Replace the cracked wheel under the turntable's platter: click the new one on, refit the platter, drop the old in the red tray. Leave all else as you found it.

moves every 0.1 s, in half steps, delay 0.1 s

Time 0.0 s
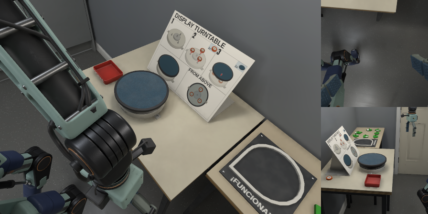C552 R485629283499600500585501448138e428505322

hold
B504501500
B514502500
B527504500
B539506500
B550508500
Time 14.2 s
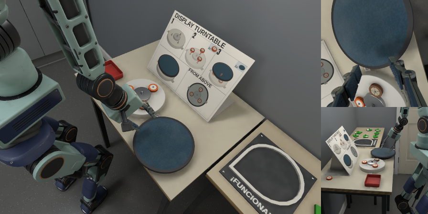C552 R495648355537590522424543452060e445501346

R495500572473514523500
R498500573473514523500
R496500570475514522500
R495500568477514521500
R494500555482512519500
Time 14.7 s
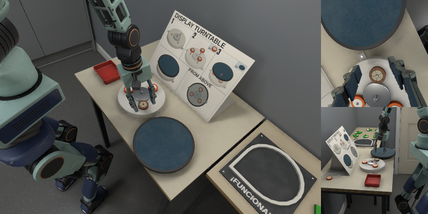C552 R494648374518598494411514457060e447501359

R497500537488508512500
R498500516494502505500
hold
R500500500500500500500
hold
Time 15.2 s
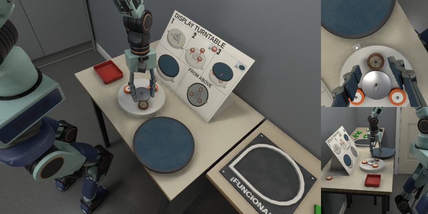C552 R493648383507598483408500461060e452505365

hold
R500526496
R499552494
R500554496
R501540497
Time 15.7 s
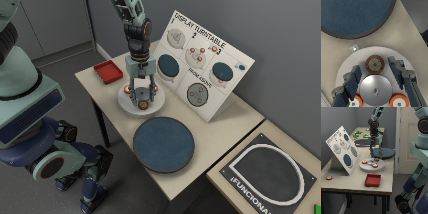C552 R493655383507598483408500461060e456508366

R499524498
R500508500
hold
hold
R500500500500500500460
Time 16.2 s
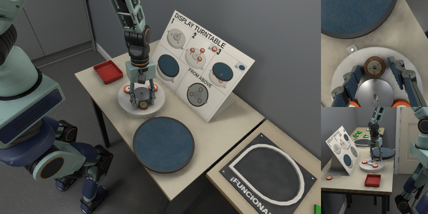C552 R493659382507598483408500462060e460511369

R500500500500500500460
R500500500500500500460
R500500500500500500460
R500500500500500500490
R500500500500500500490
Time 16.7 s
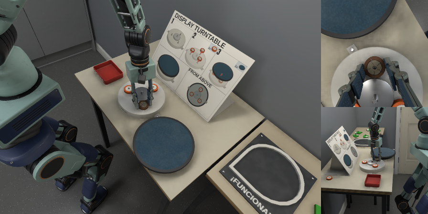C552 R493659382507598483408500462042e460511369

R500498500500500500490
R500486500
R500472500
R498462501
R497462508
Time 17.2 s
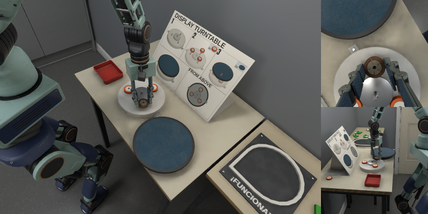C552 R493655382507598483408500462042e458509367

R490464537501498502500
R481472570501496502500
R476486594498496501500e491500548
R473496606500496500500
R470502610500496500500
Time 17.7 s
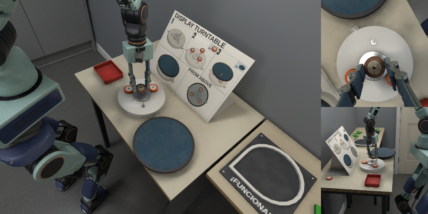C552 R489648399507598483409500459042e453506371

R470502610500496500500
R473502606502496499500
R472502609503496501500
R471504605503496501500
R472512603502496499500
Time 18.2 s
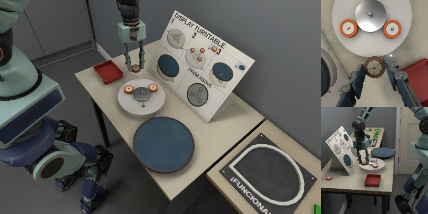C552 R482649428508598483410499456042e454512387

R476536594502496499500
R480560577500496500500
R488570547502496499500
R496566520502496499500
R499550503
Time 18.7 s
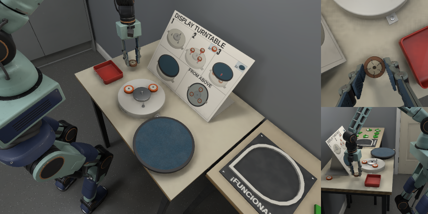C552 R477662448508598483412499453042e458525404

R501532502
R500514500
hold
hold
R502500499
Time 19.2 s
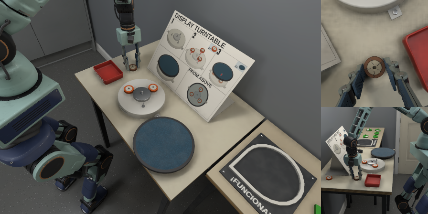C552 R477668448508598484412500452042e459530407

R502500499500500500518
hold
hold
hold
R500496500
R502472504500498500500e489480494
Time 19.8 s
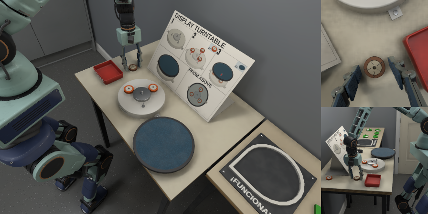C552 R477668448508598484412500452060e459530407

R509450509500496500500
R531452534500494500500
R558472560500492500500
R569490574500492500500
R571498575500492500500
